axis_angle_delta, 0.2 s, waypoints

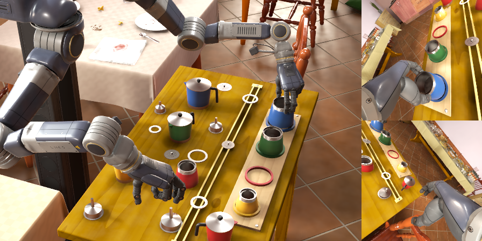R 423 -396 222, 0 0 -100, 88 48 0, 73, tips 15 2 125, 24 91 125, 6 91 125, -10 40 66, -22 39 59. L 586 297 96, -1 6 -100, -59 81 6, 63, tips 15 -8 124, 24 -86 125, 6 -86 125, -10 -42 56, -22 -42 51. Base. Camera 828 -1295 1159, -29 76 -59, 93 36 0

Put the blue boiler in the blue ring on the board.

right position: 0.0 0.0 0.0; gripper: 7.4; thumb: 0.0 -0.1 0.0; index: 0.0 0.0 0.0; middle: 0.0 0.0 0.0; ring: 0.0 0.0 0.0; little: 0.1 0.0 -0.1
left position: 0.1 0.0 -0.3; rotation: 0.69 0.60 0.41 0.4; gripper: 4.8; thumb: 0.2 -3.3 -0.6; index: -0.2 1.8 -0.2; middle: 0.0 1.6 -0.2; ring: -0.1 0.0 0.1; little: 0.1 0.1 0.1
base: 0.0 0.0 0.0
